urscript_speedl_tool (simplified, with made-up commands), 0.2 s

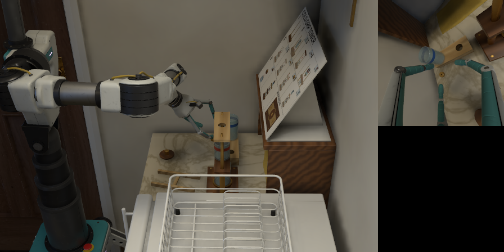R 36 1014 1540, 58 75 33, -66 66 -36, 71, tips 0 -28 199, 42 24 199, -42 24 199. Base. Camera 1134, -2 55 84, 100 4 0

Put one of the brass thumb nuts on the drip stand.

speedl(in_tool([-0.112, 0.061, 0.151, 0.10, -0.25, -0.31]), a=5)
rq_move(172)
set_thumb([0.000, 0.000, 0.000])
set_index([-0.032, -0.019, 0.000])
set_middle([0.031, -0.018, 0.000])
set_base([0.000, 0.000, 0.00])
